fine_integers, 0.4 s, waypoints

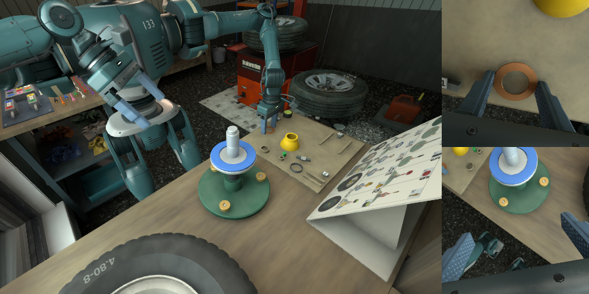R 327 -51 291, 33 43 -84, 78 -63 -1, 110. L 314 380 22, 0 0 -100, 10 -100 0, 53. Base. Camera 767 -158 526, -63 41 -66, 59 80 -6
32747,-5054,29102,-25256,-11962,-7328,11000,31374,38023,2156,-31364,-1544,9,5307,0,0,0

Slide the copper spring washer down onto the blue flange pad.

32777,-5062,29126,-25257,-11964,-7326,11000,35697,28993,12663,-31336,-1539,-5,4957,-18,12,0
